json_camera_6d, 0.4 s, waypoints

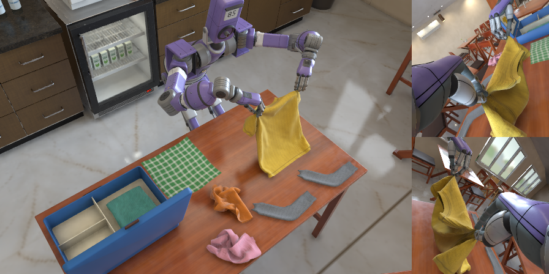R 217 -113 1635, 28 61 74, 96 -20 -19, 0, tips 16 43 122, 21 57 124, 4 55 124, -13 54 122. L 427 -231 1742, -12 84 54, 29 -49 82, 0, tips 14 -41 125, 21 -48 125, 3 -52 126, -13 -47 122. Base. Camera 1486, 3 -64 -77
{"right": {"position": [0.217, -0.113, 1.635], "rotation": [-0.036, -0.762, 0.647, 0.961, -0.205, -0.188], "gripper": 0.000, "thumb": [0.016, 0.043, 0.122], "index": [0.021, 0.057, 0.124], "middle": [0.004, 0.055, 0.124], "ring": [-0.013, 0.054, 0.122]}, "left": {"position": [0.427, -0.231, 1.742], "rotation": [-0.950, -0.253, 0.181, 0.287, -0.487, 0.825], "gripper": 0.000, "thumb": [0.014, -0.041, 0.125], "index": [0.021, -0.048, 0.125], "middle": [0.003, -0.052, 0.126], "ring": [-0.013, -0.047, 0.122]}, "base": [0.000, 0.000, 0.000]}

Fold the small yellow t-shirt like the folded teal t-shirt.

{"right": {"position": [0.190, -0.118, 1.682], "rotation": [-0.167, -0.749, 0.641, 0.964, -0.260, -0.053], "gripper": 0.000, "thumb": [0.017, 0.046, 0.121], "index": [0.021, 0.054, 0.123], "middle": [0.004, 0.056, 0.124], "ring": [-0.013, 0.054, 0.122]}, "left": {"position": [0.401, -0.236, 1.789], "rotation": [-0.905, -0.336, 0.261, 0.407, -0.504, 0.762], "gripper": 0.000, "thumb": [0.016, -0.055, 0.120], "index": [0.020, -0.040, 0.121], "middle": [0.004, -0.047, 0.124], "ring": [-0.013, -0.047, 0.122]}, "base": [0.000, 0.000, 0.000]}
